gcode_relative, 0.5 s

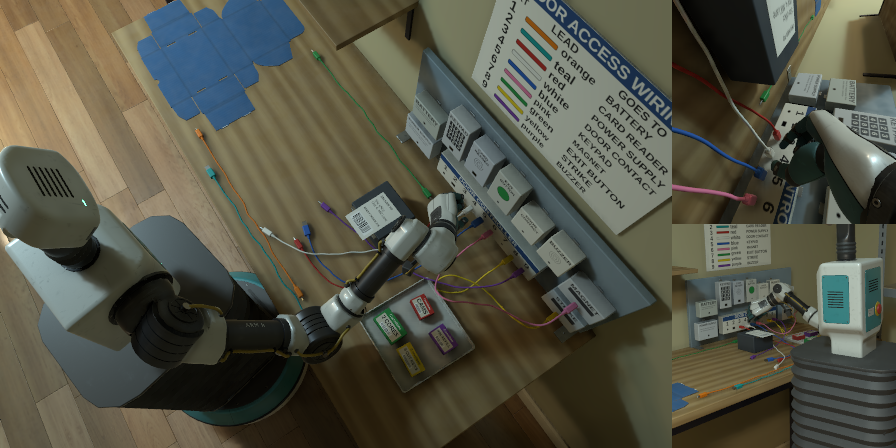R 656 -358 91, 69 -30 -66, 35 93 -6, 10, tips 16 30 125, 15 65 126, 6 44 71, -10 41 64, -21 39 57. Base. Camera 166 -514 1216, 22 29 -93, 72 -70 -5

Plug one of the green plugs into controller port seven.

G91 G1 X-13.4 Y4.2 Z8.1 A1.3 B2.9 C-30.3 S10.3
M100 (middle) 0.3 -0.1 2.6
M100 (ring) 0.1 -0.1 1.6
M100 (little) -0.1 -0.2 1.9
